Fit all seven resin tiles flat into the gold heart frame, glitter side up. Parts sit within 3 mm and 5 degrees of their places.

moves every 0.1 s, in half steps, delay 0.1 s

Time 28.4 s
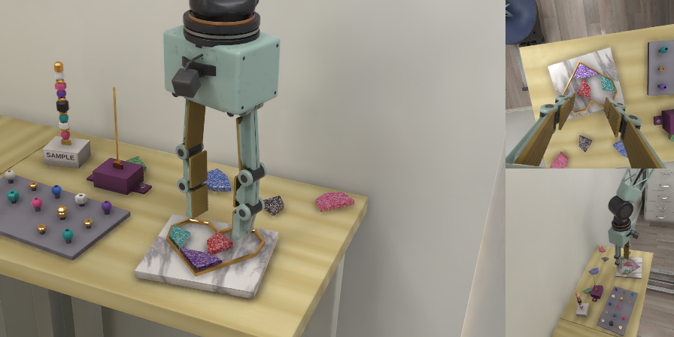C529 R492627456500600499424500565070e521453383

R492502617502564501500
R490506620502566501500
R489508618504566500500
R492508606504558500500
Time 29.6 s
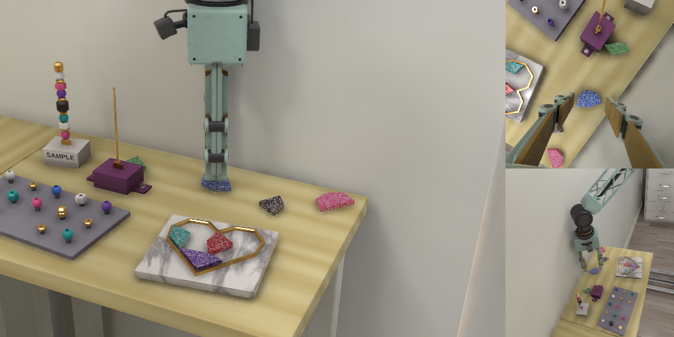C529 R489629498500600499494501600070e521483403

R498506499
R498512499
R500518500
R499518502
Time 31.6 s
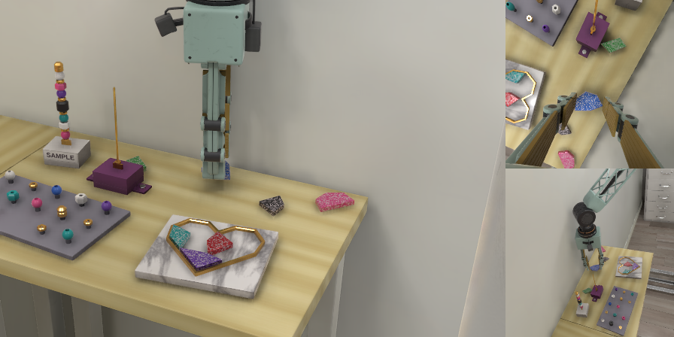C529 R489627495500600501511499599060e522480401

R513492449498580499500
R513498449498584499500
R514498447496584499500
R513500449496584499500
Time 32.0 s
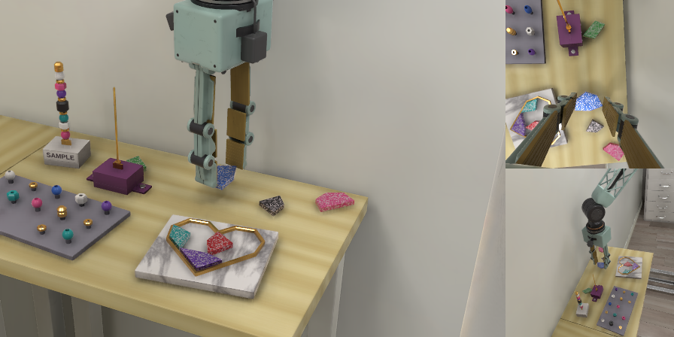C529 R492626484500600501564499577060e523470396

R515498450498584499500
R516500448497584501500
R516498448497584501500
R513500449496584499500
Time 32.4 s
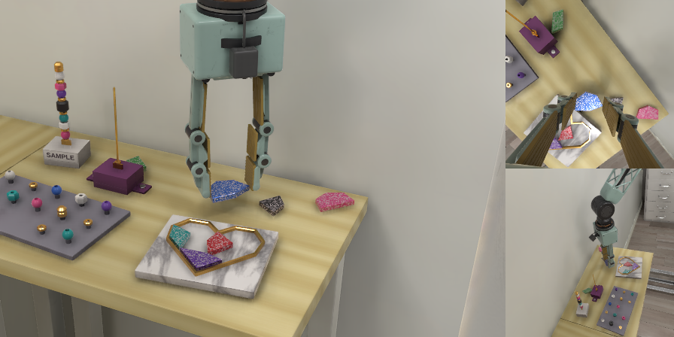C529 R495625473499600501596500526060e524462391

R513500449496584499500
R513500449496584499500
R515502450498584499500
R513502449498584499500
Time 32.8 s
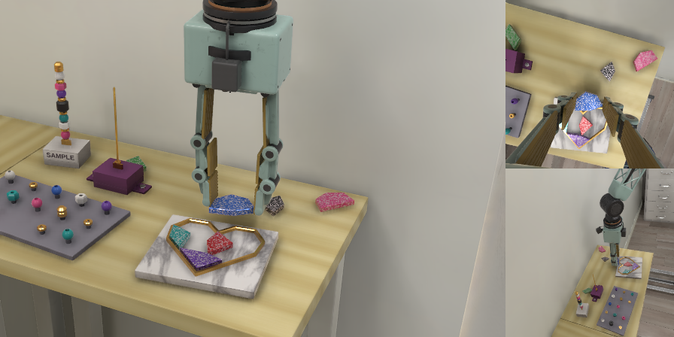C529 R498626463500600501594500466060e525456387

R513504449498582499500
R512506457498570499500
R508504467498556499500
R506506479497536501500
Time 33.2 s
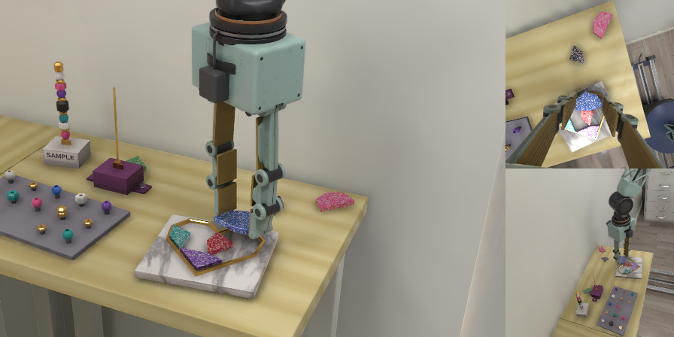C529 R500627453500600501563501422060e525451383

R502504488498518499500
R501502496498506499500
hold
hold
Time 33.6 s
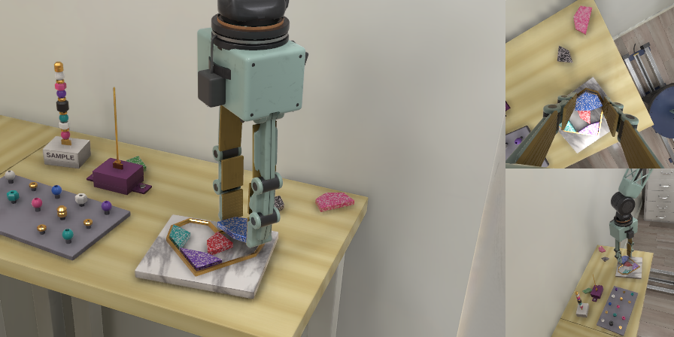C529 R501627451500600500552500415060e526450382

hold
hold
R502502501
R503504499
R503508499
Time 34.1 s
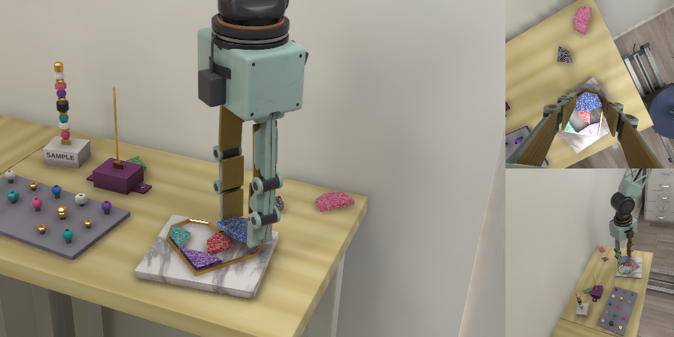C529 R501628451500600500552500415060e526450383

R500508500
R499508502
R500508500
R500508500
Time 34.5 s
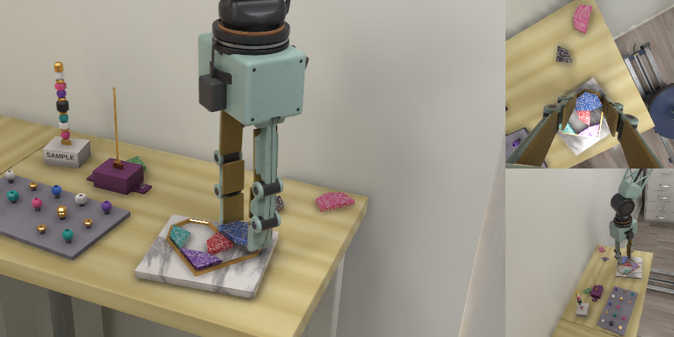C529 R501629451500600500552500415060e525451383

R500508500502502501500
hold
R500502500
R500500500
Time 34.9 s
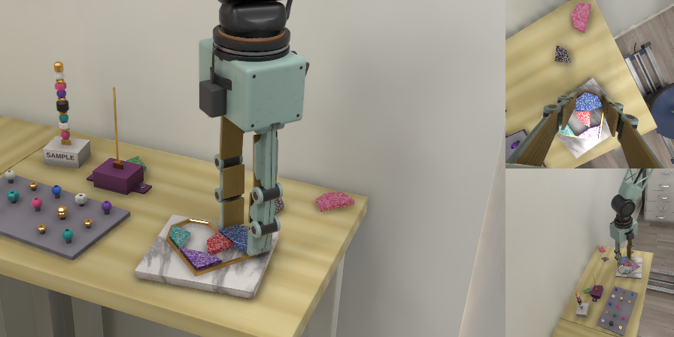C529 R501631451500600500551500414060e525452384

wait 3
R500500500500500500510
R500498500500500500508
hold
hold
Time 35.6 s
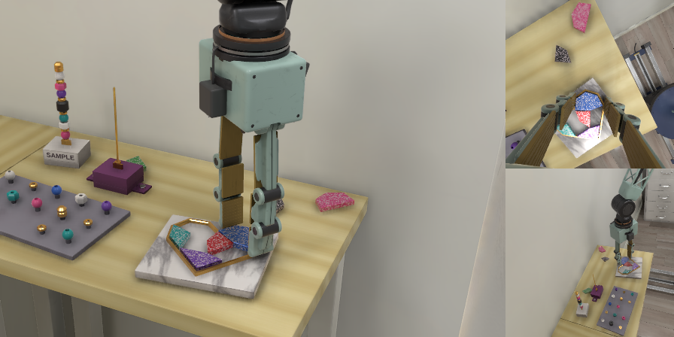C529 R501631451500600500551500414070e525452384

hold
R500498500
R500496500
R499492502500498500500
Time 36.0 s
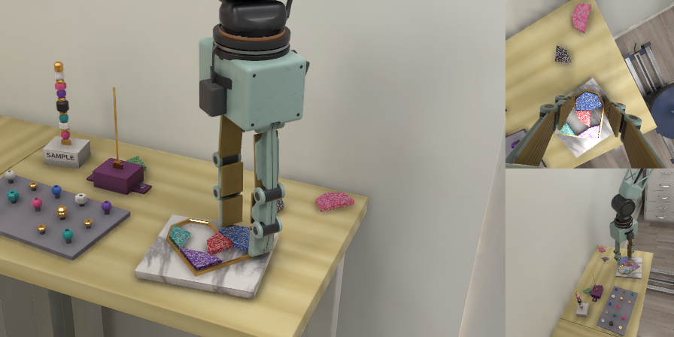C529 R501630451500600500551500414068e525452384

R502490507500496500476
R509488527500488500500
R519490552498478499500
R528496579498466499500
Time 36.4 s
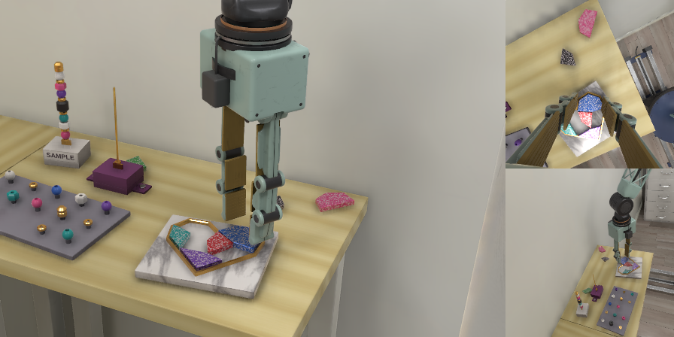C529 R502628455500600501557500418048e526451384

R531502598500458500500
R531504598502458501500
R527506585502464501500
R519506557502476501500
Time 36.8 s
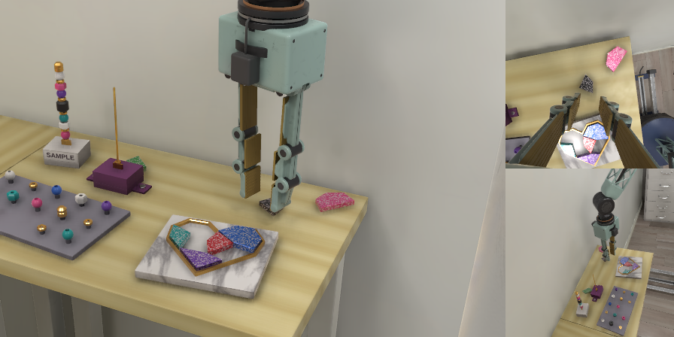C529 R508628473500600499577499437044e531460392

R510506530504486500500
R503504510
hold
hold
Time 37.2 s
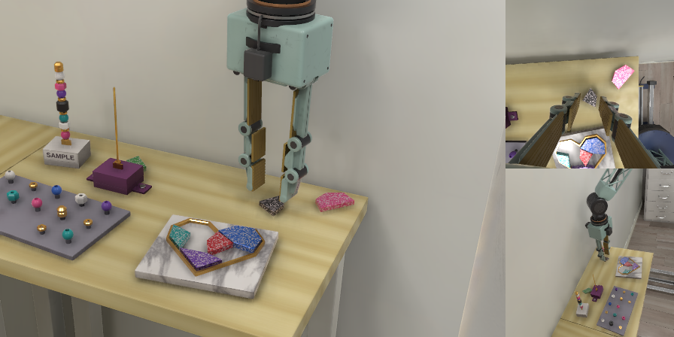C529 R510629479500600499583500444044e533465396

hold
R500506500
R500512500
R502518501
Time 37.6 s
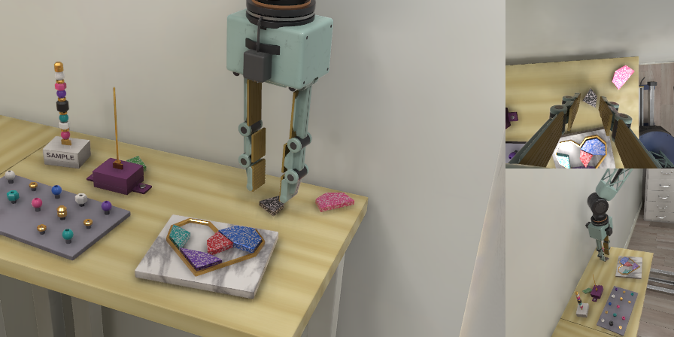C529 R510629479500600500583500444044e533464396

R502518501
R500518500
R500516500
R500510500
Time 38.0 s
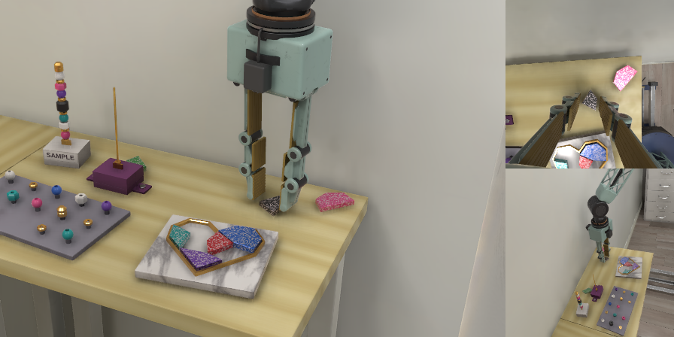C529 R511633479500600500583500444044e533467397

R500506500500500500481
hold
hold
hold
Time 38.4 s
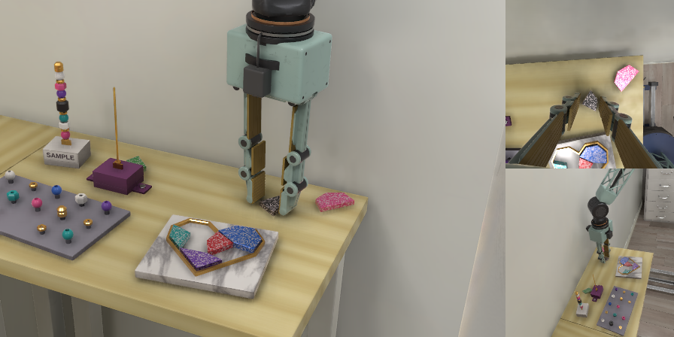C529 R511634479500600500583500444041e533468397

hold
hold
R500498500
R500494500
R500488500
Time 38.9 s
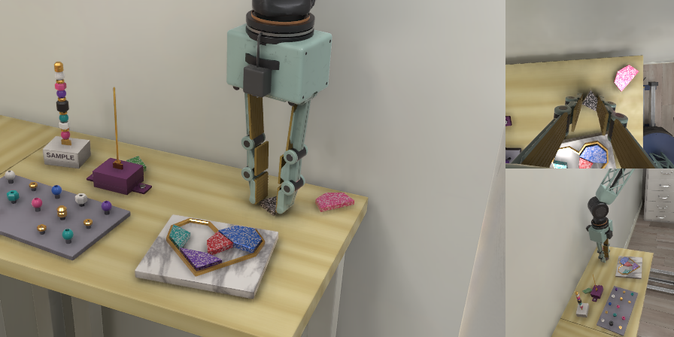C529 R511634479500600500583500444033e533468397

R498480499
R496474494500496500500
R484472479500488500500
R470472461498476499500
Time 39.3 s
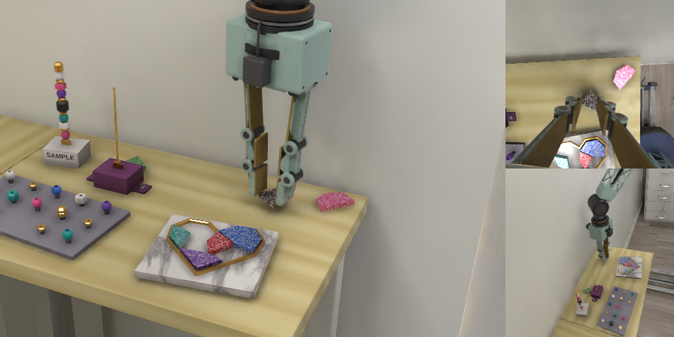C529 R510630479500600501584500446033e533465396

R448478435498462499500
R431486416498448499500
R422494402498440499500
R421502399498440499500
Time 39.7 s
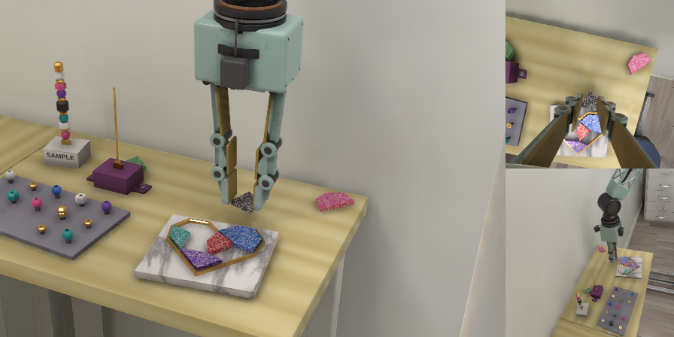C529 R498626464500600501596500473033e527457388

R432506414497448501500
R448506433496460500500
R469504458495476502500
R482504480495488502500
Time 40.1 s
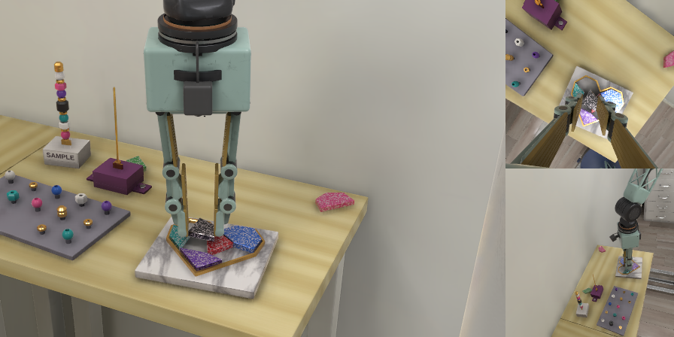C529 R485627448501600501600499508033e516451379

hold
R500502500497498501500
R502500501
hold
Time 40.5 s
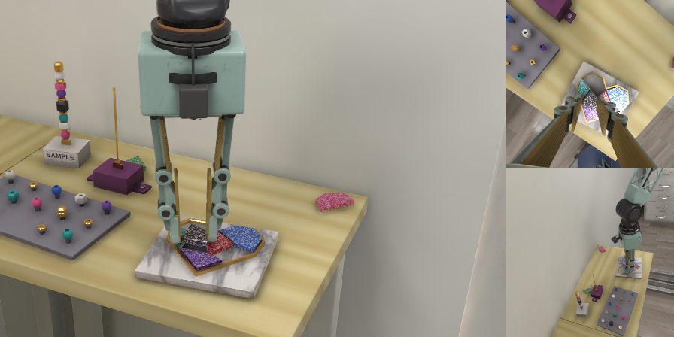C529 R484627446500600499599500511033e515451379

hold
R498502499502502501500
R499504497
R499506497
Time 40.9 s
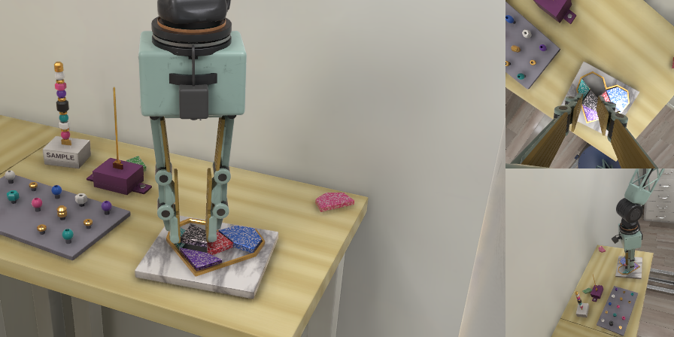C529 R484627446500600500599500510033e515451379

R500508500
R500508500
R500506500
R500504500
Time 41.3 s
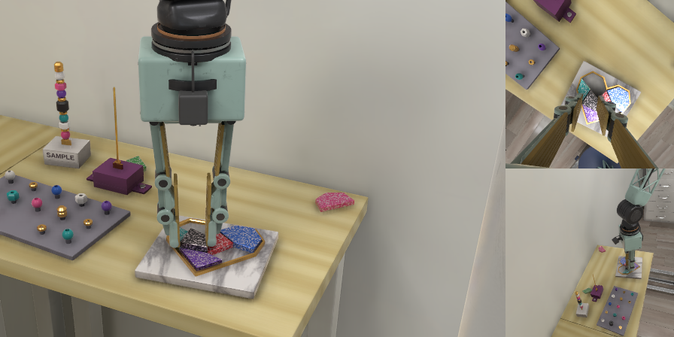C529 R484629446500600500599500510033e515452379

hold
hold
hold
R500500500500500500510
R500500500500500500508
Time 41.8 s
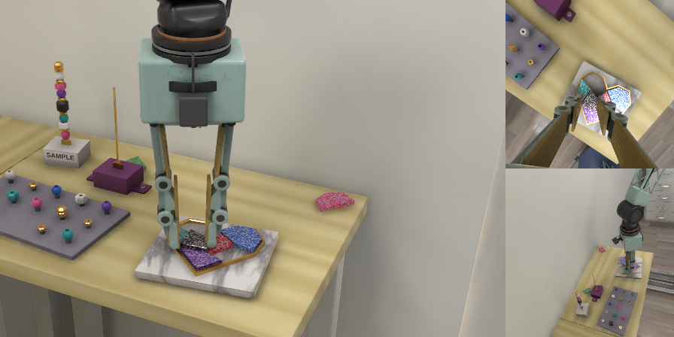C529 R484629446500600501599500510033e515452380

hold
hold
hold
R500498500
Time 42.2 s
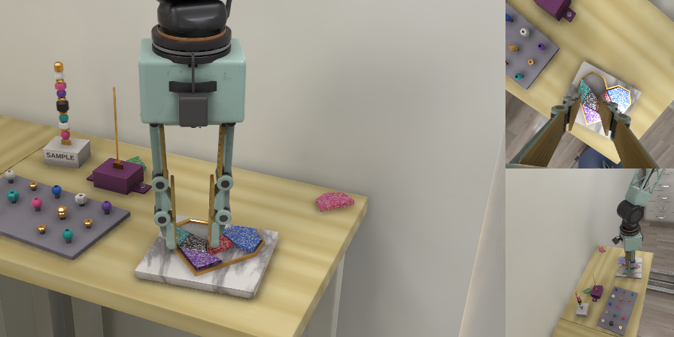C529 R484629446500600501599500510041e515452380

R500496500
R502494501
R505492504500500500525
R519492512
